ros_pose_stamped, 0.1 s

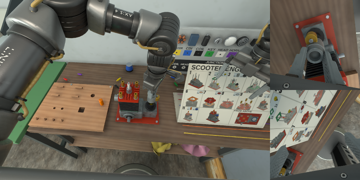R 428 -342 266, 0 0 -100, -76 -65 0, 110. L 458 -60 156, 0 0 -100, -85 53 0, 31. Base. Camera 124 2 607, 61 3 -79, 5 -100 0
right_pose: {position: {x: 0.4278, y: -0.3417, z: 0.2659}, orientation: {x: 0.909, y: -0.417, z: 0.000, w: 0.001}}
right_gripper: {position: 0.1100}
left_pose: {position: {x: 0.4577, y: -0.0601, z: 0.1563}, orientation: {x: -0.487, y: 0.874, z: 0.001, w: 0.001}}
left_gripper: {position: 0.0308}
base: {forward: 0.0000, left: 0.0000, turn_left: 0.000}

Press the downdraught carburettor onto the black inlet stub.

right_pose: {position: {x: 0.4283, y: -0.3412, z: 0.2658}, orientation: {x: 0.909, y: -0.417, z: 0.001, w: 0.001}}
left_pose: {position: {x: 0.4561, y: -0.0628, z: 0.1550}, orientation: {x: -0.486, y: 0.874, z: 0.000, w: 0.000}}
left_gripper: {position: 0.0185}
